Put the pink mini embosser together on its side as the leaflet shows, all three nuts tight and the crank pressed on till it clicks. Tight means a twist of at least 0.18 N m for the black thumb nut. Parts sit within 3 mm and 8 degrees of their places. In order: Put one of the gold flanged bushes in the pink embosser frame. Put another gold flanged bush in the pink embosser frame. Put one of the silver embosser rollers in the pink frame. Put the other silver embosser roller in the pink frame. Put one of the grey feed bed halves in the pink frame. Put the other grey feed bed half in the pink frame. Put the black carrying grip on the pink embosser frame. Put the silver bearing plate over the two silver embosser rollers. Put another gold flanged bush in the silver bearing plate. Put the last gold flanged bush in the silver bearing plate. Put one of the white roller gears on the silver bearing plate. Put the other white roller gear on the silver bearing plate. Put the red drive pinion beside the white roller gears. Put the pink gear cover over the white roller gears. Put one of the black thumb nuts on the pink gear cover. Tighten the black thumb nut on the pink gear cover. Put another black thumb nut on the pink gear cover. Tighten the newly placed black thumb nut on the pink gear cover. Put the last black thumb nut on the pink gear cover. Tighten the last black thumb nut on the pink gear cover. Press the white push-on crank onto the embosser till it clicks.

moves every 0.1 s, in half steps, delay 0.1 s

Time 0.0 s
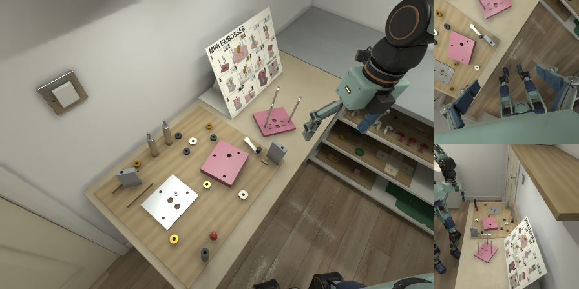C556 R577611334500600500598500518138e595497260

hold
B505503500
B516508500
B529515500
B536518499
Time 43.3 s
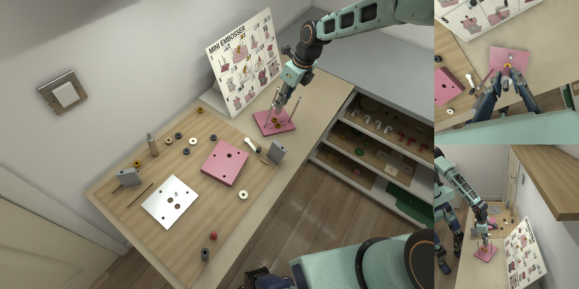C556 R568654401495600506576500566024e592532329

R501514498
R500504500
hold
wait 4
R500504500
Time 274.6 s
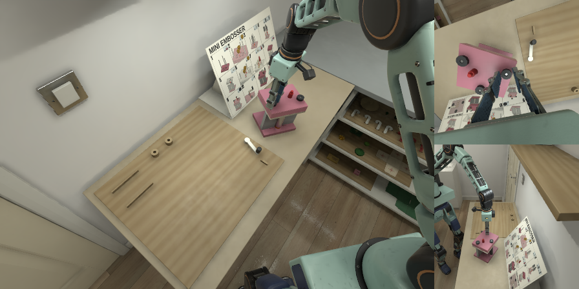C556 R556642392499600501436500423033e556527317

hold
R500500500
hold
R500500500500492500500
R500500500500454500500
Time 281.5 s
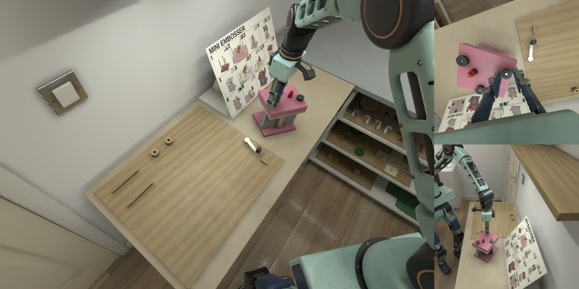C556 R556642392499600501436500423033e556527317

hold
R501502498500484500500
R501504498500464500500
R503502499500434500500
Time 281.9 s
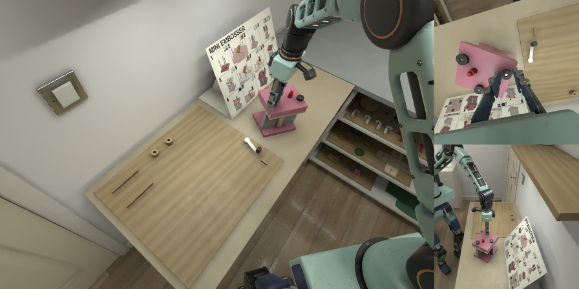C556 R556642392500600501442500418033e557527317

R502500501500408500500
R500500500500394500500
R498500499500394500500
R500500500500394500500
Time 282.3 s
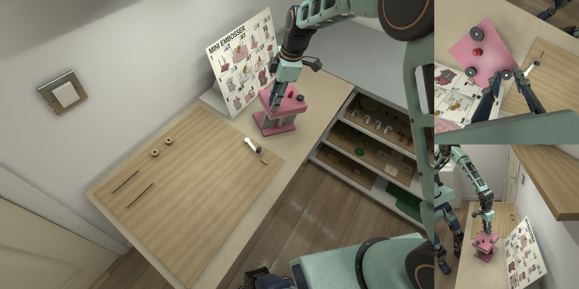C556 R556642392500600501508501400033e562526318

R499500502500392500500
R499498502500392500500
R500498500500394500500
R500500500500392500500
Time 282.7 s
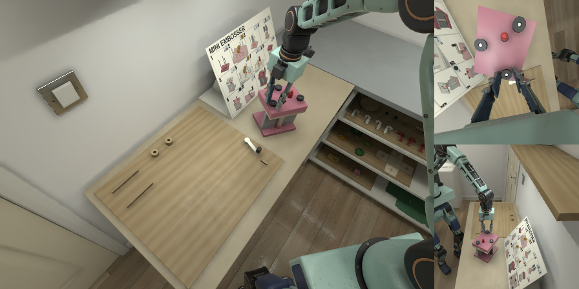C556 R556642392500600501578501437033e569524320

R500502500500392500500
R500500500500394500500
R500500500500394500500
R500500500500392500500
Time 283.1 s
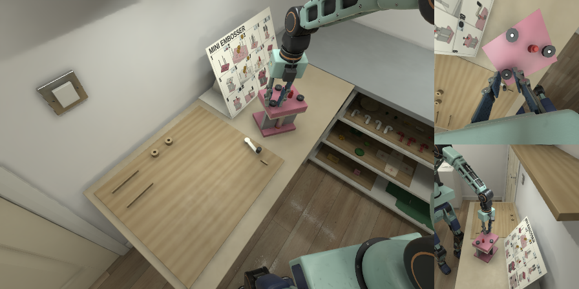C556 R556642392500600501599500513033e576524321

R498500499500392500500
R500500500500394500500
R500500500500394500500
R500500500500392500500
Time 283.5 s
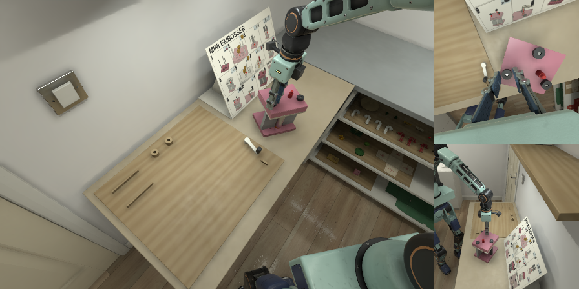C556 R556642392499600501559499581033e583525323

R500500500501392498500
R500500500501394498500
R498500499500394500500
R500500500500394500500e538516511
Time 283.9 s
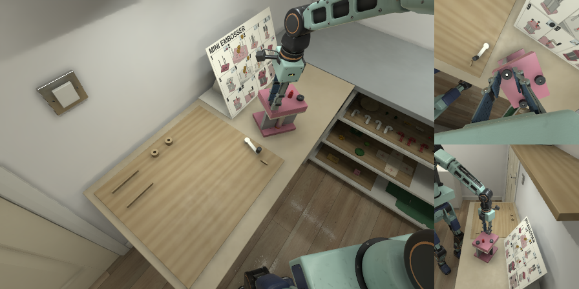C556 R556642392500600501481499598033e589527325

R500500500500392500500
R500500500500392500500
R499500502500402500500
R500500500500440500500
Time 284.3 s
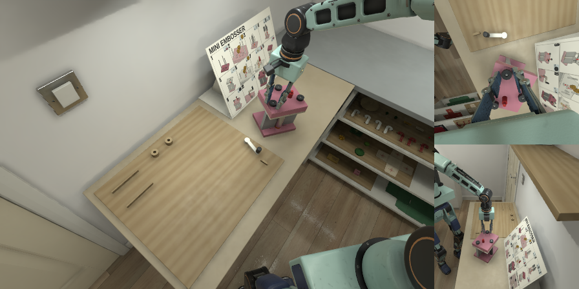C556 R556642392500600501416499554033e597530327

R500500500500478500500
hold
R500500500500500500467
R500500500
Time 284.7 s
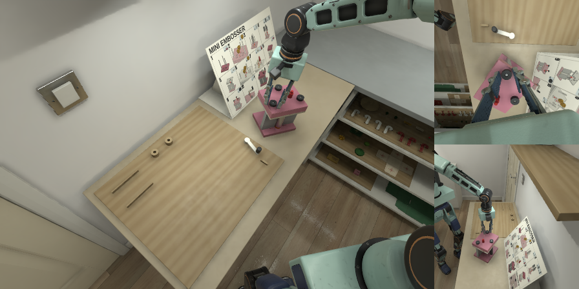C556 R556642392500600501407500538033e599531327

hold
hold
hold
hold
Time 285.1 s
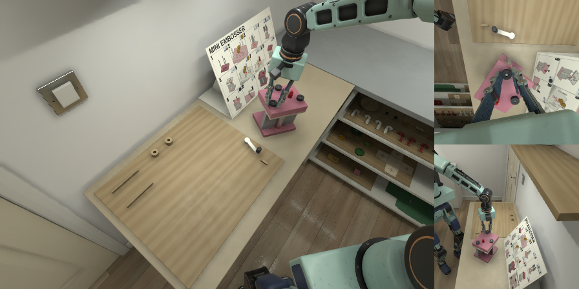C556 R556642392500600501407500538025e599531327

hold
hold
R500500500500548500500
R500500500500594500500
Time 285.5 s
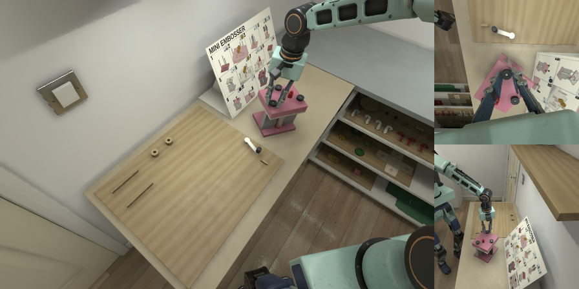C556 R556642392500600501409500542025e599531327

R500500500500610500500
R500500500500610500500
R500502500500610500500
R500502500500610500500
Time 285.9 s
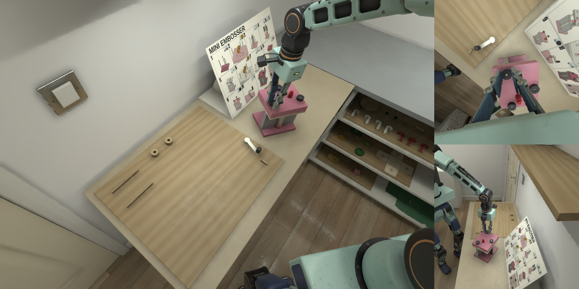C556 R556642392500600501469499595025e592528326

R500502500500610500500
R501502498500610500500
R501502498500610500500
R501502498500610500500
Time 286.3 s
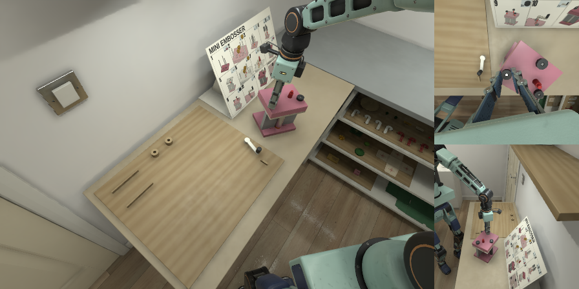C556 R556642392500600501550499587025e585526324

R501502498500610500500
R501502498500610500500
R501502498500610500500
R501502498499612502500
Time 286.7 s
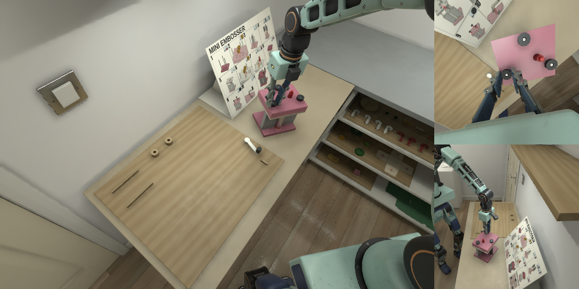C556 R556642392500600501598500521025e578524322

R501502498499610502500
R501500498499610502500
R501500498500610500500e474502495
R501500498500610500500
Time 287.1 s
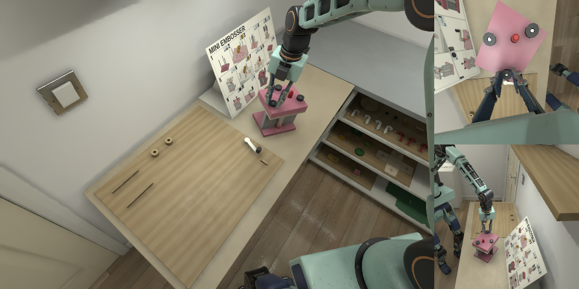C556 R556642392500600501581501442025e571524320

R501500498499610502500
R501500498500610500500
R501500498500610500500
R501500498500610500500
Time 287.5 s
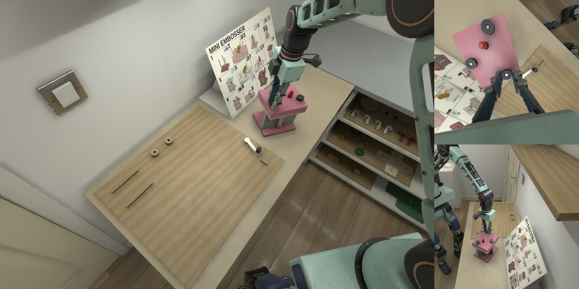C556 R556642392499600501511501401025e565525319

R501500498500612500500
R501500498500602500500
R500500500500564500500
hold
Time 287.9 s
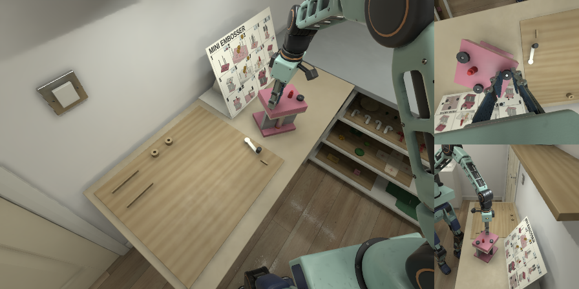C556 R556642392499600501439500420024e558527317

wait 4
R499500502
hold
R499500502500502500500
hold
hold
R499500502500524500500
R499500502500546500500
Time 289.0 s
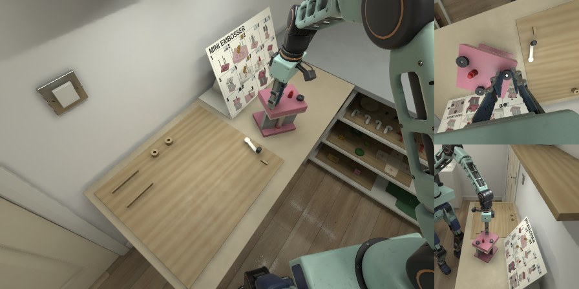C556 R556642392499600501436500423024e557527317

R499500502500554500500
R501500503501552498500
R501500503501536498500
hold
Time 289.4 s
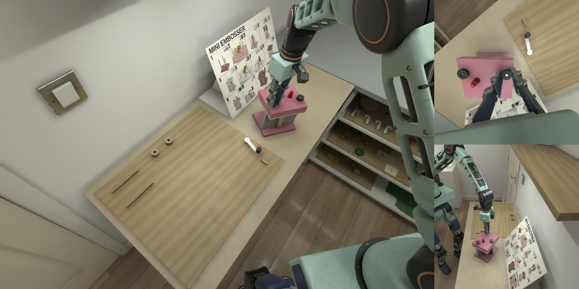C556 R556642392499600501414500448024e554528316

hold
R501500503500506500510
R502500501500506500509
hold
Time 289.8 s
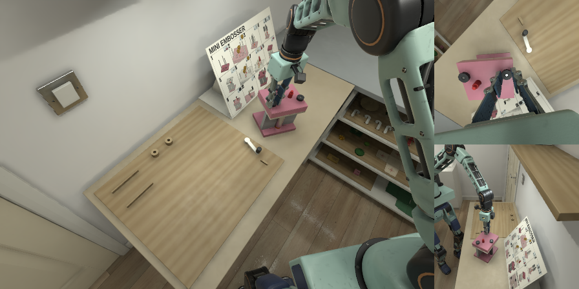C556 R556642392500600501412500453028e553529316

hold
hold
hold
R500500500
R500496500
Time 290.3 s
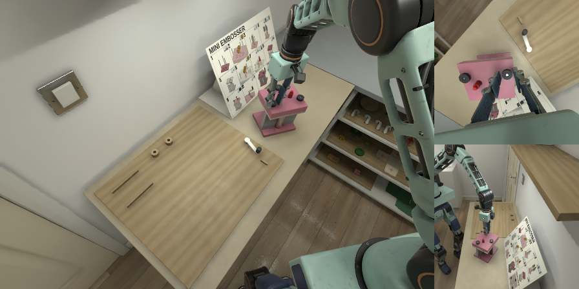C556 R556642392500600501411500455033e553528316

R498476499
R495454497502498501507
R481448485503494502500
R467458471505492503500
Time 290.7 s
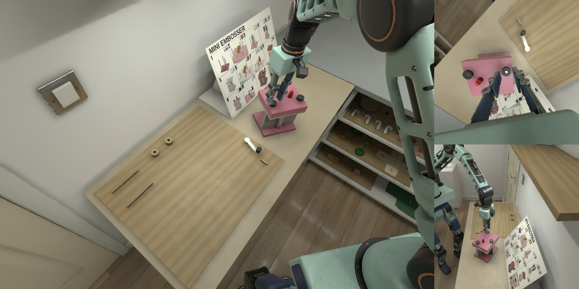C556 R555636392499600502411500454036e554526314

R450482457507488504500
R438510449508486506500
R443542452507488504500
R458566462505490503500
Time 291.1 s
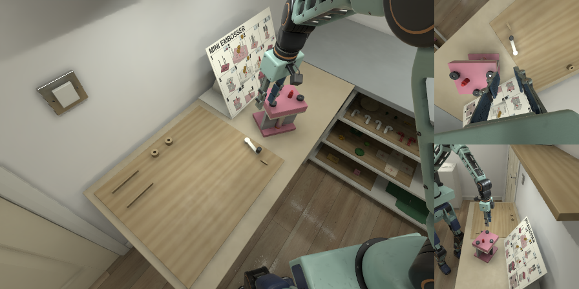C556 R544634382495600507416500446040e553518304

R472586474505492503500
R481592482
R484584487502498501500
R488570489502496501500
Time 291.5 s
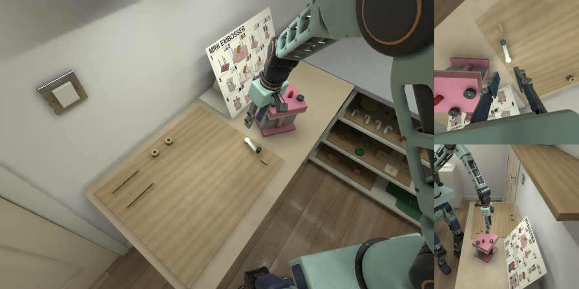C556 R538653376493599510418500442040e549522306

R493550493
R496530495
R497514498502500501500
hold
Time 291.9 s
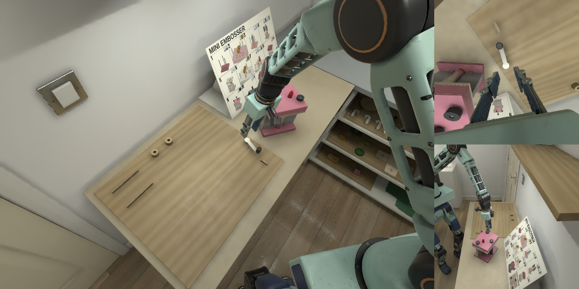C556 R536663375493599510419500441040e547527311

hold
hold
hold
R502522501
R503546502498502499500
